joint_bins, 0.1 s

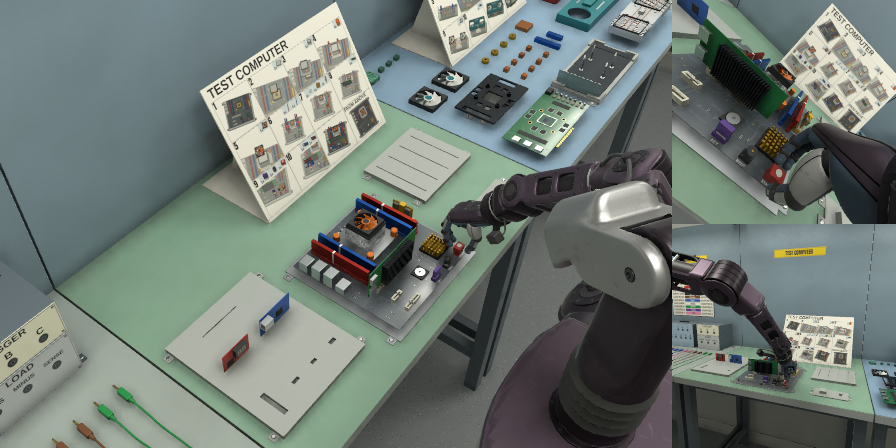R joints 45 79 -90 68 141 -13 -50, 405 -529 31, 0 0 -100, 100 -2 0, 23, tips 12 21 104, 20 56 105, 5 57 105, -8 35 51, -18 33 47. Torso joints 796. Base. Camera 43 357 1043, 41 -56 -72, -80 -60 0

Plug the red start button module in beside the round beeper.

131 129 126 130 125 128 131 78 128 128 128 128 129 128 128 128 128 128 128 129 128 128 128 128 128 128 128
